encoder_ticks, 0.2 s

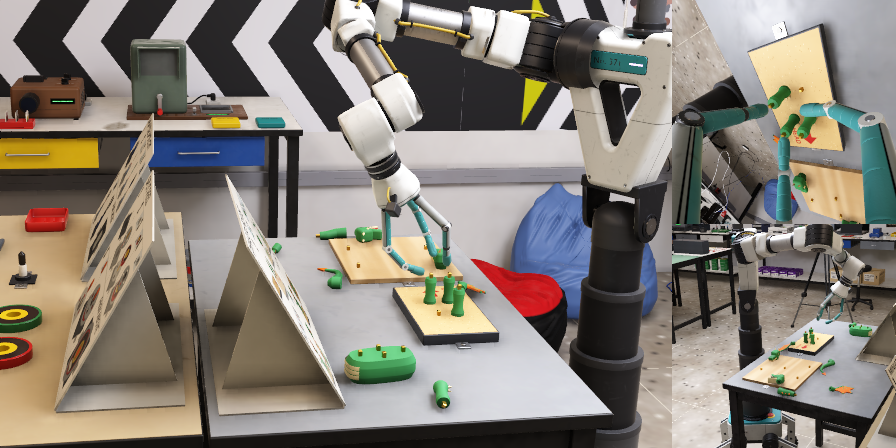R joints 108 42 -123 117 124 -72 136, 364 -151 130, -49 13 -86, 18 -95 -24, 43, tips 0 -28 200, 24 14 200, -24 14 199. Torso joints 455. Base. Camera 1575 1042 709, -61 -74 -29, -78 63 3
3275,2521,654,3378,3464,1230,3591,43,0,-28,200,24,14,200,-24,14,199,455,0,0,2048

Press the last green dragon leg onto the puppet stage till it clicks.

3275,2521,654,3378,3464,1229,3590,43,0,-27,200,24,14,200,-24,14,199,455,14,52,2047
